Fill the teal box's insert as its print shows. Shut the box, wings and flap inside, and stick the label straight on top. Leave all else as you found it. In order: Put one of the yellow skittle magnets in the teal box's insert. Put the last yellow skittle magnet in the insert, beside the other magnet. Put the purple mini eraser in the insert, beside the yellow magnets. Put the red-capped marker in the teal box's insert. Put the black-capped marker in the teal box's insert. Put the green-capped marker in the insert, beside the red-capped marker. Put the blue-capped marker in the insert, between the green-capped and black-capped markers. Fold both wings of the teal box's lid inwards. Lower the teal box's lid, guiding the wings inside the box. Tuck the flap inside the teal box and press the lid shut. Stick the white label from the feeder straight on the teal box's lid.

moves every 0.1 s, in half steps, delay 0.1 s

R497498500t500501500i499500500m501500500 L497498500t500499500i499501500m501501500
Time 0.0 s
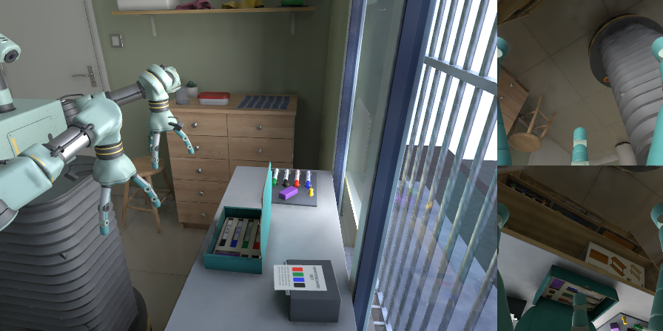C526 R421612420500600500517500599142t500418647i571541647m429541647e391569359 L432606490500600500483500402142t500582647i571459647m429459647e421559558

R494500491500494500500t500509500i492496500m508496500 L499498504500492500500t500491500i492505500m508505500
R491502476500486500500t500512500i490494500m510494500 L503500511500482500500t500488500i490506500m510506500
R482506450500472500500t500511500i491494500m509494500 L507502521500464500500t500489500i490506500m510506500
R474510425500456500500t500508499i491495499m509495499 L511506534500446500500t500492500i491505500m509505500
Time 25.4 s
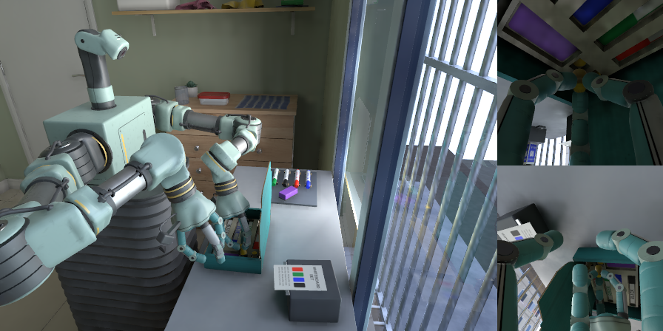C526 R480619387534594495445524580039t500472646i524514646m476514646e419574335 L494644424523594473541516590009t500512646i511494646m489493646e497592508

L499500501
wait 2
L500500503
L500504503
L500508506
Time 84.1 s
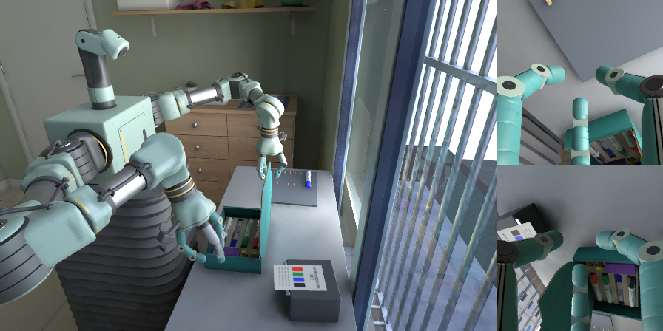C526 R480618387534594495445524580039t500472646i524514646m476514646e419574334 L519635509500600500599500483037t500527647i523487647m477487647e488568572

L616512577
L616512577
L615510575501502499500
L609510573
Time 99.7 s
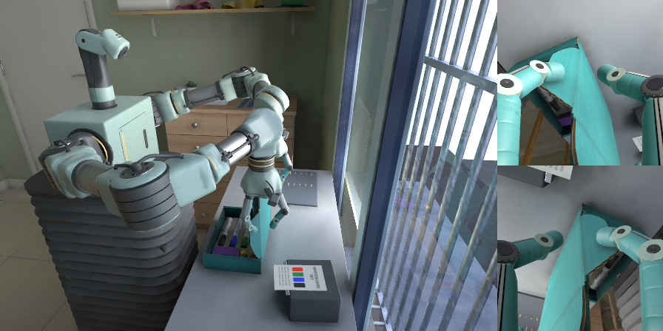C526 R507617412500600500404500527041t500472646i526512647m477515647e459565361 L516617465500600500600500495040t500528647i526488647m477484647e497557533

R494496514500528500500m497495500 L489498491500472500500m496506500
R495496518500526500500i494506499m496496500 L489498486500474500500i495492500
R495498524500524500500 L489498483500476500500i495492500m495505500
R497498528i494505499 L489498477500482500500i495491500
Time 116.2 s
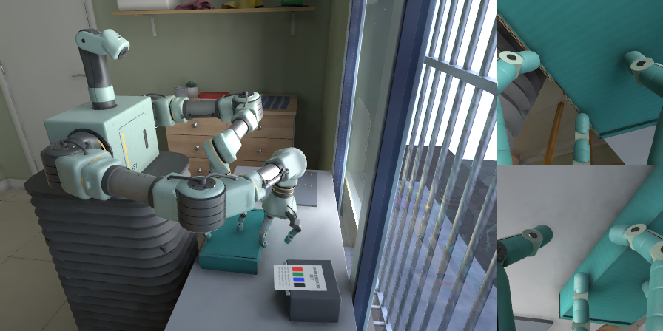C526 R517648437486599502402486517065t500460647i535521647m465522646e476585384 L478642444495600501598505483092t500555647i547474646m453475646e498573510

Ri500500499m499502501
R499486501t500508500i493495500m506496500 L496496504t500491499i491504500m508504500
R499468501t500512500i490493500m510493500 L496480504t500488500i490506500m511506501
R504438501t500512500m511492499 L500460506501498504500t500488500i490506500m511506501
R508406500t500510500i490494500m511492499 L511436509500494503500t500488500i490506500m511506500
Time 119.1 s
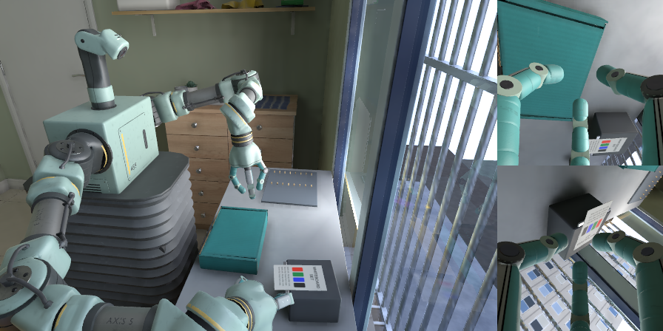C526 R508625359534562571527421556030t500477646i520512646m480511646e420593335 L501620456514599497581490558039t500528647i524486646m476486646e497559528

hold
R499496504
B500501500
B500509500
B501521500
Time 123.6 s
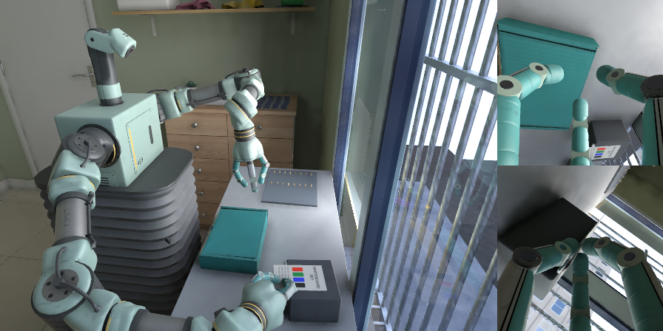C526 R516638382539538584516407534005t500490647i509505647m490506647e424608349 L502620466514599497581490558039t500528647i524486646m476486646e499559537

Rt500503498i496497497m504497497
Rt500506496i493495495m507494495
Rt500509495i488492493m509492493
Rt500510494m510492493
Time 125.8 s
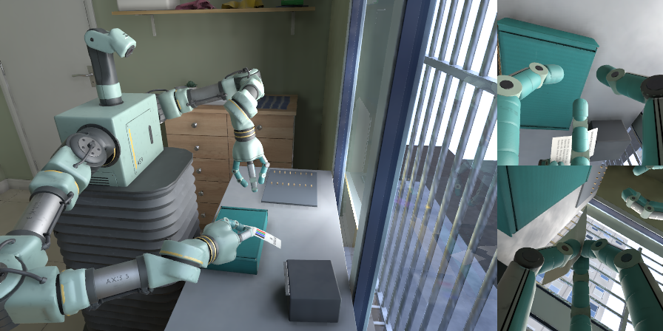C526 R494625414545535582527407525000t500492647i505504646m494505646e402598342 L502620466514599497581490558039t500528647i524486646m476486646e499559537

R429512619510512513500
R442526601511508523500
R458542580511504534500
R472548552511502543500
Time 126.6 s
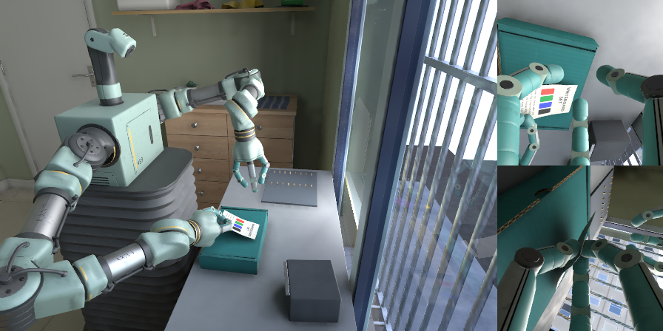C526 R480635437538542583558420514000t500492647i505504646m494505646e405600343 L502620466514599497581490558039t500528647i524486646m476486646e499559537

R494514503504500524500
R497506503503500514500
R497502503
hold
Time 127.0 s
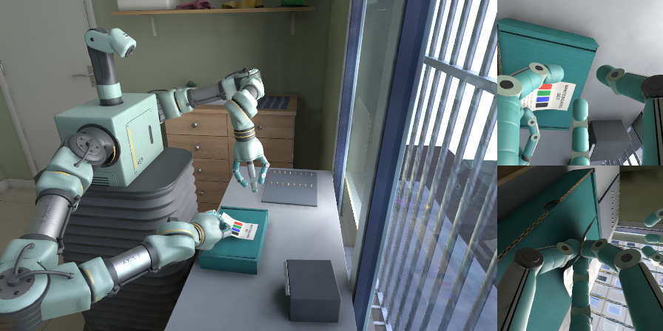C526 R479638437532544584568428512000t500492647i505504646m494505646e407601343 L502620466514599497581490558039t500528647i524486646m476486646e499559537

hold
hold
hold
R499496501500498500500 L496506487500500503500t500492500i493504500m507504500
R500496500500496500500 L493516470501498504500t500498500i498501500m502501500
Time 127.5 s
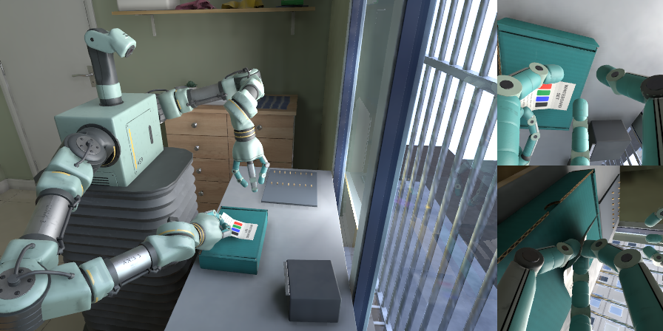C526 R479638438532544584568428512000t500492647i505504646m494505646e407602343 L502620466514599497581490558039t500528647i524486646m476486646e499559537

L488532445501498507500t500495498i493504498m506504498
R500498500500494500500 L486544425501496510500t500495500i496502500m504502500
R499498499 L483554408501496510500t500496500
R499498499500496500500 L482558401501494513500t500497501i498501501
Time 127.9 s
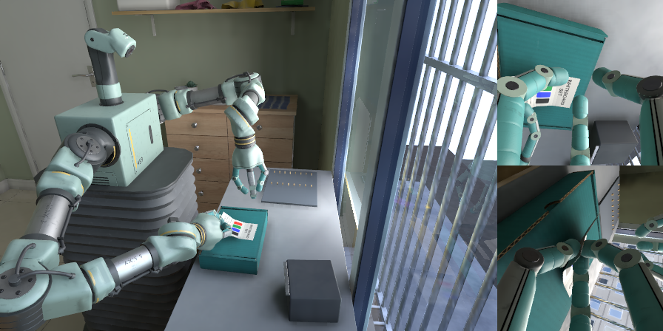C526 R479638437530544584568428513000t500492647i505504646m494505646e408602343 L501625458510599498581493558027t500522646i519490646m481490646e500562530

L482556409501496510500
R499498501499498499500 L484554426501496510500t500497499i496502498m504503498
L490552452t500497500i497501500m503502500
L493550476t500498499i497502499m503502499
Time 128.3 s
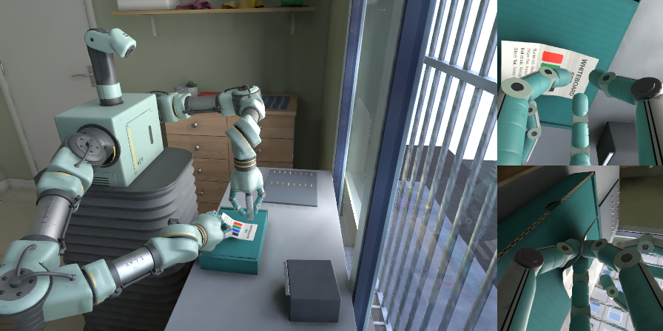C526 R479638437529544585568428514000t500492647i505504646m494505646e408602343 L499634443504600500580497560021t500519646i516491646m484491646e498570514

L497542491t500496499i494503498m505503498
L497534500t500499500i499501500m501500500
L499526501t500497499i496502498m504502498
L499522501t500501501i501500501m499499501
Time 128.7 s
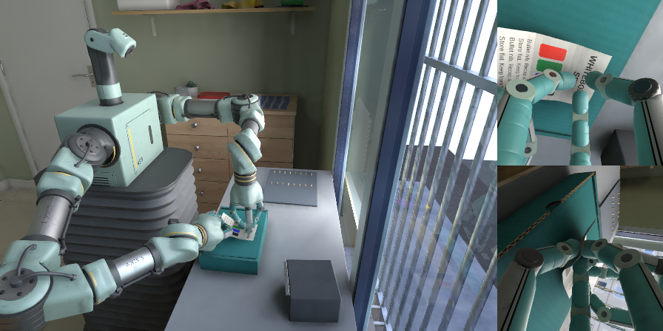C526 R479638437529544585568428515000t500492647i505504646m494505646e408602343 L498641440502600500579498561013t500515645i512493645m488493645e497575510

L497516503t500502501i503498502m497498502
Rt500508495 L497516503t500503502i504498503
Li505498503m495498503
Lt500504503i505497503
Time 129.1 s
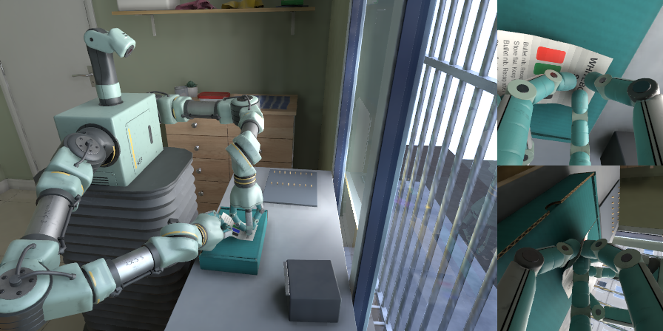C526 R479638437529544585567428515000t500492647i505504646m494505646e408602343 L498643440503600500579498561011t500514645i511493645m489493645e497576510

Rt500509496 Lt500505503i506497503m494497503
Li507497503
Rt500504498i495497497m505497497 Lt500506503m493497503
Rt500500499i500499500m501500500 Li508496504m492497504
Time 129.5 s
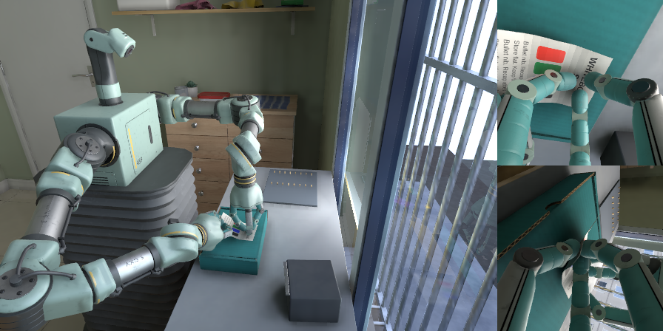C526 R479638437529544585567428515000t500492646i505503646m494504646e408602343 L498643440503600500579498561011t500514645i511493645m489493645e497576510

Rt500498500i501501500m499501500 Lt500507504i508496504
Rt500497500i502501500m497501500 Li509496504m492496504
Rt500496500i503502500m496502500 Lt500508504i509495504m491496504
Rt500492500i508505500m493504500
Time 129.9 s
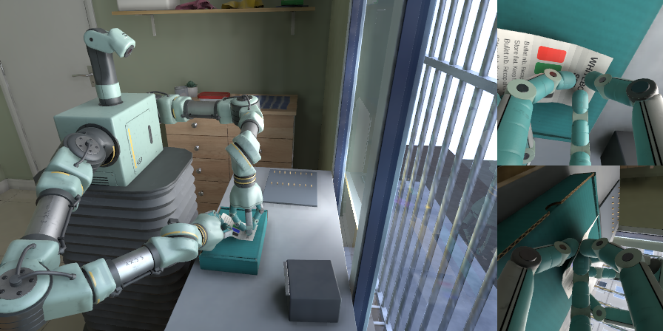C526 R479638437529544585567428515002t500490647i507504646m492506647e408602343 L498643440503600500579498561013t500514646i513493646m488493646e497576510

Rt500486499i512507500m489506500 Lt500508503
Rt500485499 Lt500509503i508495504m492495504
Rt500488499 Li508495504m491495504
Rt500492499 Lt500509503
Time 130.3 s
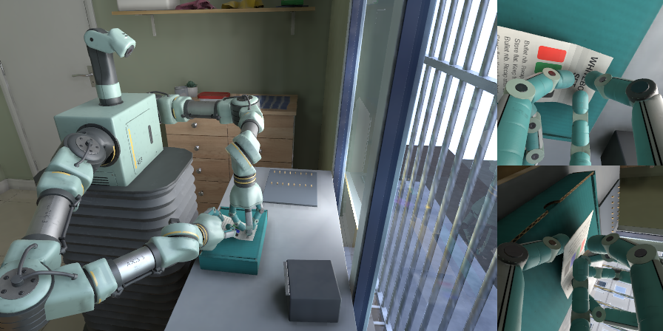C526 R480638437529544585567427515020t500480647i515509646m485510646e409603344 L498643440503600499579498561014t500515646i514492646m487493646e497576510

Lt500509503
R490496501t500496500
R490494501t500498501 Li509495504
R487494501 Lt500509503
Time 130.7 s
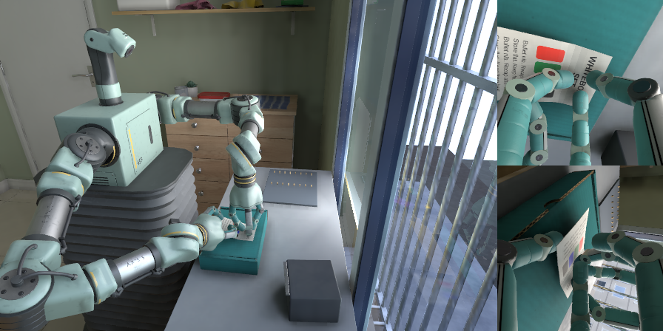C526 R480638437529544585567427515032t500473645i519511646m480512646e408602344 L498643440503600499579498561016t500516646i514492646m486493646e497576510

R487492501t500499502 Lm491494504
R487492498t500500501
R487492498t500501501
R487494498t500503500 Lm491495504
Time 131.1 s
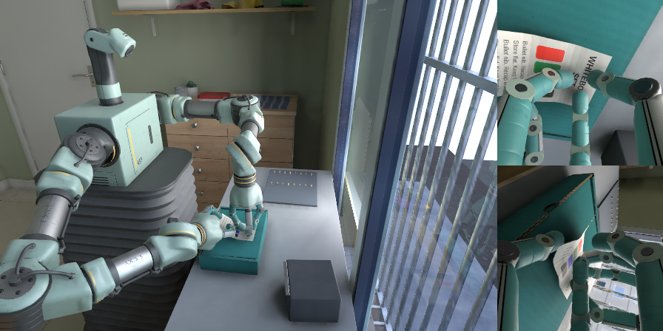C526 R479638437529544585567427515032t500473647i519511646m480512646e408602343 L498643440503600499579498561017t500517646i514492646m486492646e497576510

Rt500504500 Lt500507503
R497496503 Lm491494504
hold
Lt500506503
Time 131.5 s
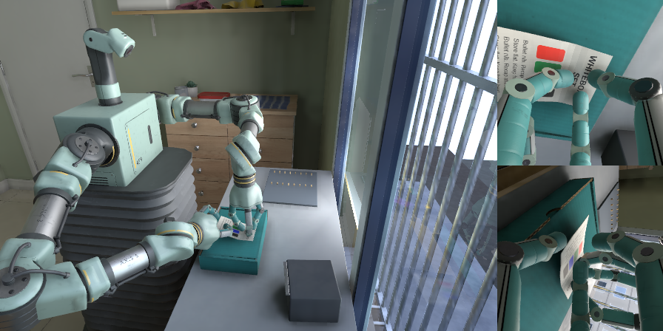C526 R477637437529544585567428515030t500476647i519511646m480512646e406601343 L498642440503600499579498561018t500518647i515492647m485492647e497576510

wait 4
Lt500506503
R503500503
hold
hold
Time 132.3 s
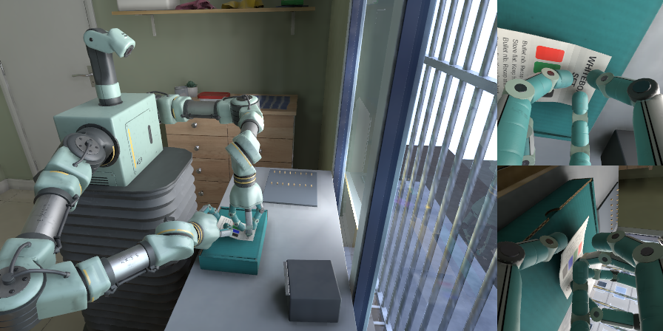C526 R477637437529544585567428515030t500477647i519511646m480512646e407601343 L498642440503600499579498561018t500517647i515491647m485491647e497576510

R500498503
Lm492496503
hold
R494496497 L499512504t500509502i510495503m490495503
R483492488 L499502504
R475486471 L491492506501508501500m490495503
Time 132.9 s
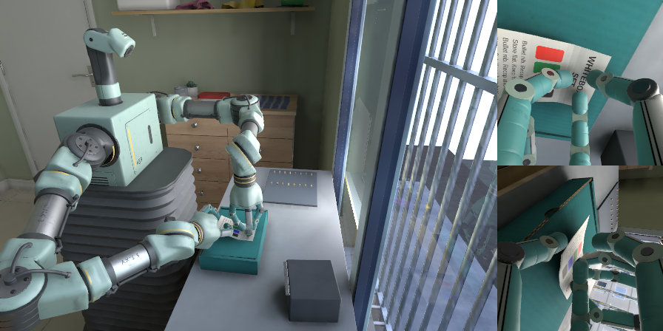C526 R477637437529544585567428515030t500477647i519511646m480512646e407601343 L498642440503600499579498561018t500517647i515491647m485491647e497576510

R470480449 L479486507501520501500t500507501i509496503
R469470427t500492500i508504500m492504500 L460484508500534500500t500503500
R469458410t500483500i515509500m485508500 L443488510500542500500t500496498i504499501m498499500
R473444403t500485500 L442496509500540500500t500494498i495503498m505503498
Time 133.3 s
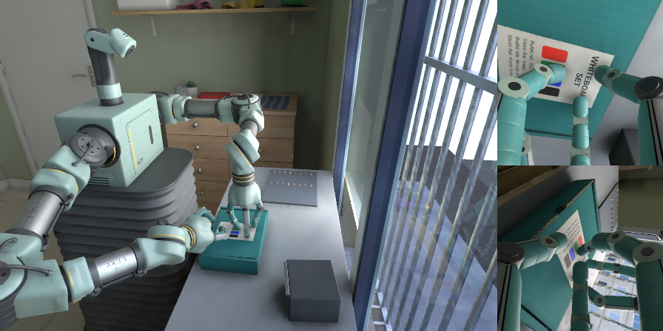C526 R474635432529545585568428515030t500476647i520511646m480512646e399595341 L497642440502600500583498556036t500525649i522487649m477487649e497574510

R476434401 L453506509500528500500t500494498i493504497m508504497
R479432406 L472516505500516500500i493504497
R482436415 L487520504t500498500
R486446430 L494518503i498501499
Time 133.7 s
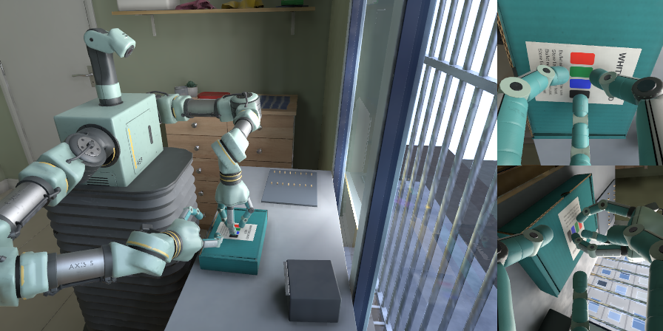C526 R469626414529545585568428515062t500461647i534520646m466520646e388583340 L488642441503600499593498538025t500519646i518490647m482490647e497574511

R488460447 L497516503
R492474466 L499510504i498499500m501500500
R495486483 L499498504
L494490506
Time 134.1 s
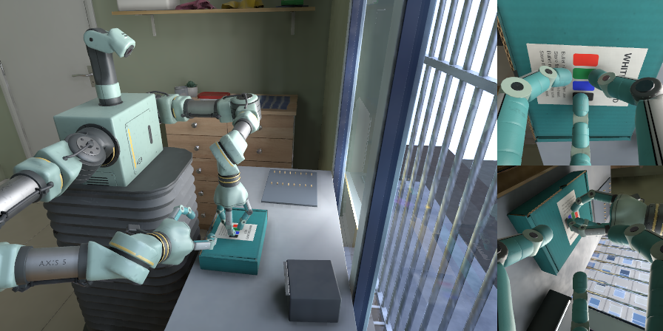C526 R467619404529544585567428515063t500460647i534520646m466520646e383577341 L487643441503600499593498537022t500519646i517491646m483491646e497575511

L486482505i499499501
L476480507
L464484509
L462498509i500501500
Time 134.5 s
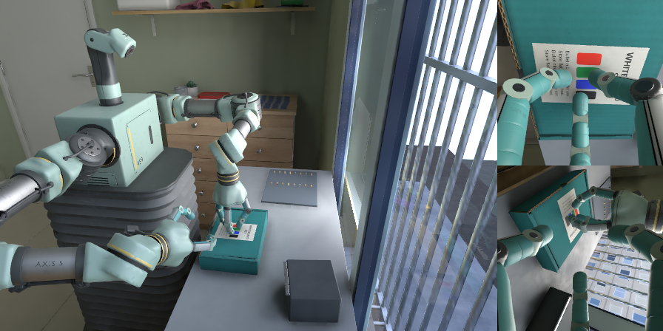C526 R467618403529544585568428515063t500460647i534520646m466520646e382577341 L486641441502600499593498537021t500518647i516490647m484491646e497573511

L469510508
L480518505
L490520504
L496518501
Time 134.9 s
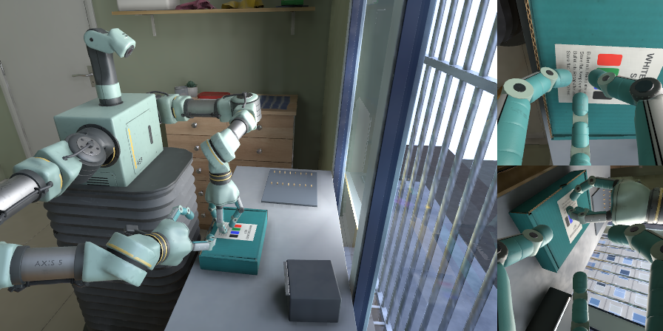C526 R467618403529544585567428515063t500460647i534520646m466520646e382577341 L481642442503600499593498537021t500518647i516491647m484491646e497574510

L499514501
L499506501i501499500
L499490501
L500462508
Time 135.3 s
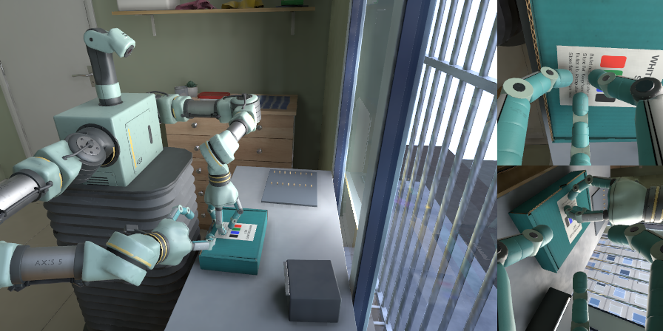C526 R467618403529544585567428515063t500460647i534520646m466520646e382577341 L481643443503600499593498537020t500519646i516491646m484491646e497575510

L501428518
R497494503500500500500 L506408544t500509500i508496500m492495500
L511412578t500516500i513492500m487492500
R499496504 L515424605t500514500i512493500
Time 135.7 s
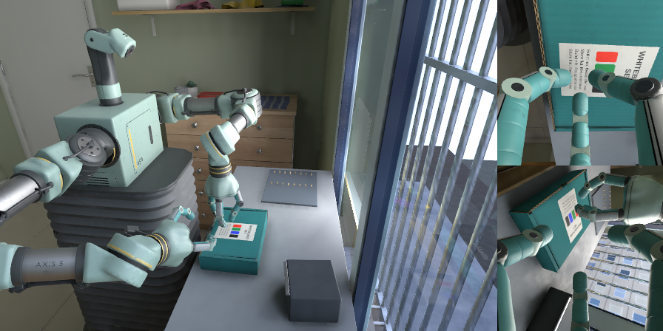C526 R467618403529544585568428515063t500460647i534520646m466520646e382577341 L481635445503600499593498537023t500520647i517490646m483490646e498569513

L519434621
L519438621
L518444613
L515452596
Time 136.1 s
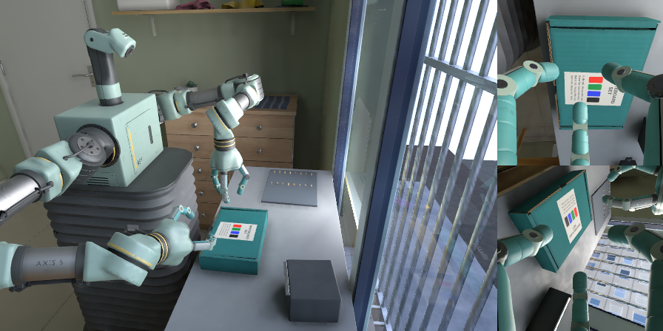C526 R467618403529544585568428515063t500460647i534520646m466520646e382577341 L484625459503600499593498537050t500533647i529483646m472484646e499561531

L511464575
L506476550
L502486528
hold
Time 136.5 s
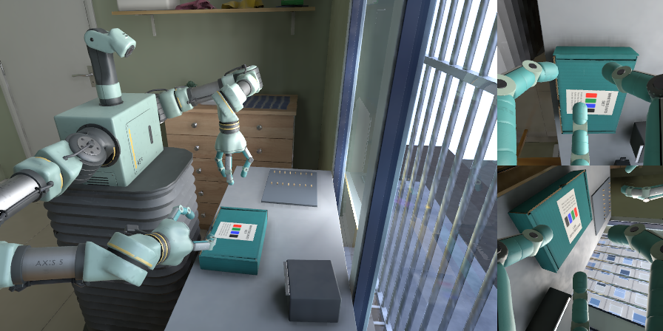C526 R467618403529544585568428515063t500460647i534520646m466520646e382577341 L487617475503600499593498537051t500534647i529483646m471483646e498557545

hold
hold
hold
hold
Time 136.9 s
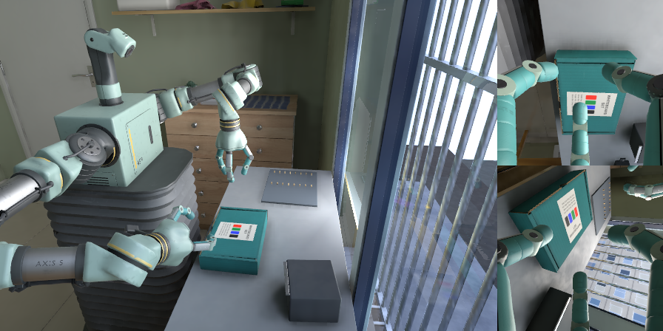C526 R467618403529544585568428515063t500460647i534520646m466520646e382577341 L487617476503600499593498537051t500534647i529483646m471483646e498556546

R497496503
hold
hold
R497498503 L499498501
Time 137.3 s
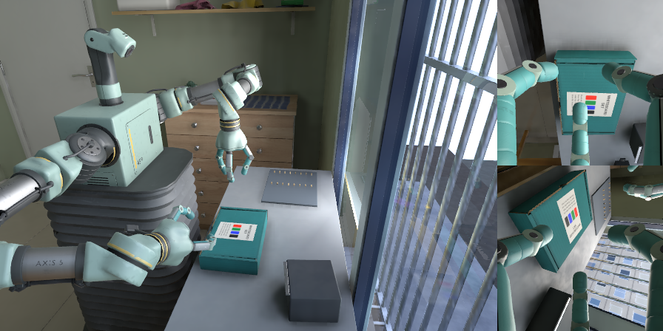C526 R467618403528544585568428515063t500460647i534520646m466520646e382577341 L487617477503600500593498537051t500534647i529483646m471483646e498556546

hold
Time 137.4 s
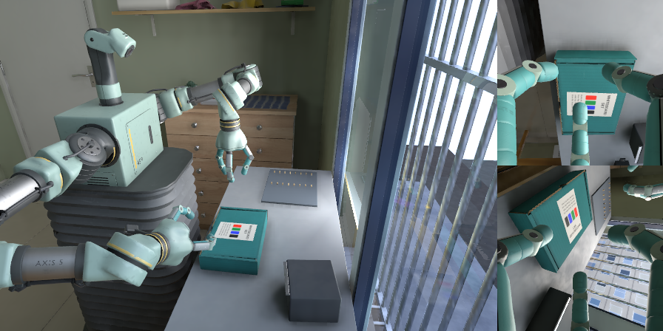C526 R467618403529544585568428515063t500460647i534520646m466520646e382577341 L487617477503600500593498537051t500534647i529483646m471483646e498556546

R497498503
done
